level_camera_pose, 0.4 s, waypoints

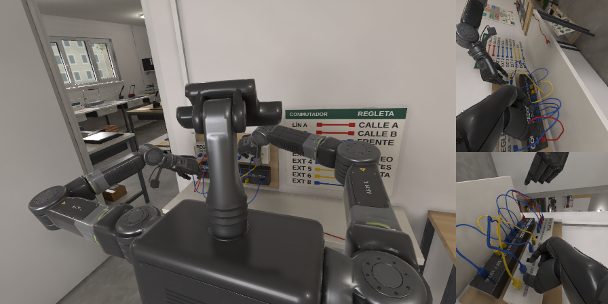R 62 388 928, 28 71 65, -92 0 40, 13, tips 15 27 124, 15 66 126, 6 43 73, -10 40 65, -22 39 59. L -188 432 860, 4 76 64, -100 0 6, 13, tips 15 -27 124, 15 -67 125, 7 -44 75, -10 -40 66, -21 -39 60. Base. Camera 1456, -4 36 93, 99 10 0
R515597482528571565408500540013t500500500i500500500m500500500r500500500l500500500 L453608465504576564400500506013t500500500i500500500m500500500r500500500l500500500 B500500500

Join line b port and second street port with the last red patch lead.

R520594462533572561412499548013t500499500i500501500m500500501r499501500l501500500 L459608462502577564400501502013
